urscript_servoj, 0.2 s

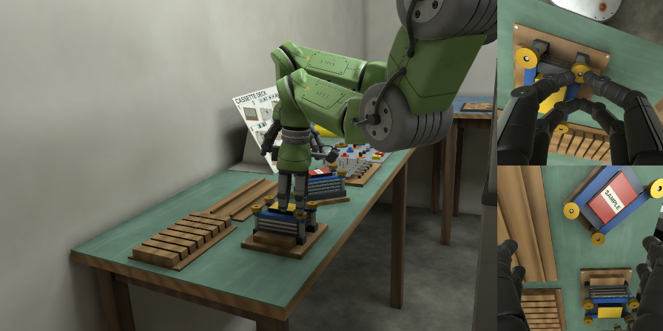R joints 0 -38 79 64 131 132 -49, 415 -197 151, 0 0 -100, -100 0 0, 126, tips 18 -80 143, 18 80 143, -18 80 143, -18 -80 143. L joints -37 -54 70 82 35 -116 1, 304 49 101, 9 2 -100, -28 96 -1, 8, tips 19 10 147, 18 -14 147, -18 -5 145, -18 5 145. Torso joints 810. Base. Camera -89 858 464, 50 -82 -28, -86 -50 -7
servoj([-0.0017, -0.6696, 1.3722, 1.1230, 2.2925, 2.3094, -0.8491]) # right
rq_move(0) # right
set_thumb([0.018, -0.080, 0.143]) # right
set_index([0.018, 0.080, 0.143]) # right
set_middle([-0.018, 0.080, 0.143]) # right
set_ring([-0.018, -0.080, 0.143]) # right
servoj([-0.6493, -0.9380, 1.2205, 1.4226, 0.6033, -2.0169, 0.0251]) # left
rq_move(239) # left
set_thumb([0.019, 0.010, 0.147]) # left
set_index([0.018, -0.014, 0.147]) # left
set_middle([-0.018, -0.005, 0.145]) # left
set_ring([-0.018, 0.005, 0.145]) # left
set_torso([0.810])
set_base([0.000, 0.000, 0.0000])

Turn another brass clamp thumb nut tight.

servoj([-0.0014, -0.6674, 1.3738, 1.1199, 2.2910, 2.3119, -0.8510]) # right
set_index([0.018, 0.080, 0.144]) # right
set_middle([-0.018, 0.079, 0.144]) # right
set_ring([-0.018, -0.079, 0.144]) # right
servoj([-0.6512, -0.9156, 1.1767, 1.4348, 0.5961, -1.9911, -0.1932]) # left
rq_move(255) # left
set_thumb([0.018, -0.018, 0.130]) # left
set_index([0.018, 0.025, 0.122]) # left
set_middle([-0.018, 0.029, 0.121]) # left
set_ring([-0.018, -0.029, 0.121]) # left
set_base([0.000, 0.000, -0.0002])
